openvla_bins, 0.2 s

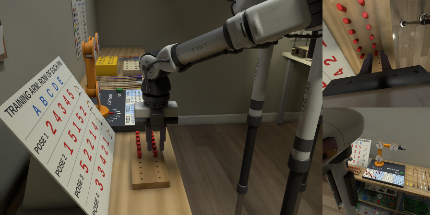R -15 104 752, -1 93 38, 99 -3 11, 23. Camera 430, 1 -93 -37

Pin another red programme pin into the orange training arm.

128 135 130 128 128 128 53
